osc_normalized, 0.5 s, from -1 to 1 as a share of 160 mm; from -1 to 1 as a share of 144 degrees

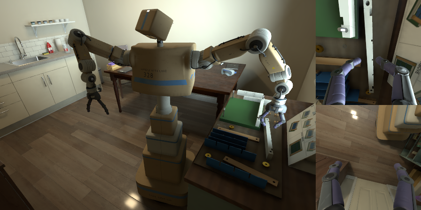R 296 -367 148, 0 0 -100, 0 100 0, 126, tips 0 -74 146, 0 74 147. L 151 670 103, -1 -2 -100, 16 99 -2, 36, tips 0 27 146, 0 -26 147. Base. Camera 1073 329 713, -82 -29 -49, -30 95 -6

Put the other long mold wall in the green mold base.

[-0.002, 0.001, 0.001, 0.000, 0.000, 0.000, -1.00, 0.000, 0.000, 0.000, 0.000, 0.000, 0.000, 0.108, 0.001, -0.063, 0.005, -0.001, 0.003, 0.43, 0.000, 0.000, 0.000, 0.000, 0.000, 0.000, 0.000, 0.000, 0.000]
